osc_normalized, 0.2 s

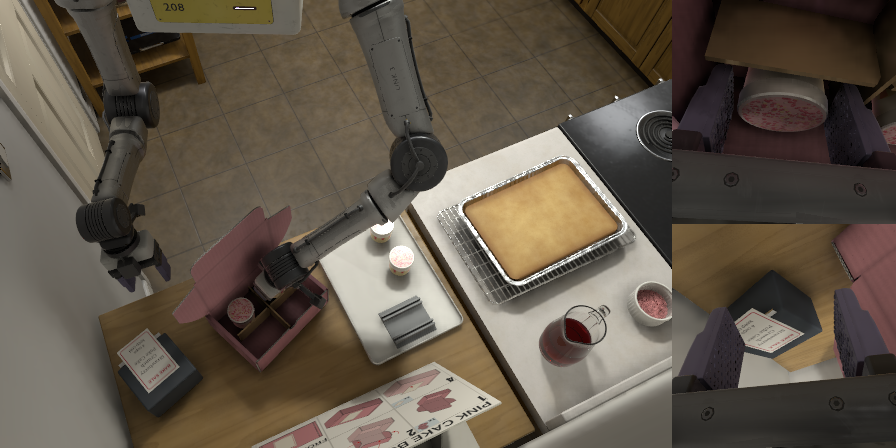R 434 -159 161, 23 23 -95, -27 95 17, 66. L 392 84 52, -21 -23 -95, 75 -67 0, 66. Base. Camera 888 240 1242, -48 -2 -88, -3 100 0

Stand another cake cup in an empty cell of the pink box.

[0.000, 0.000, 0.000, 0.000, 0.000, 0.000, -0.39, -0.008, 0.040, 0.221, 0.000, 0.000, 0.000, -0.41, 0.000, 0.000, 0.000]
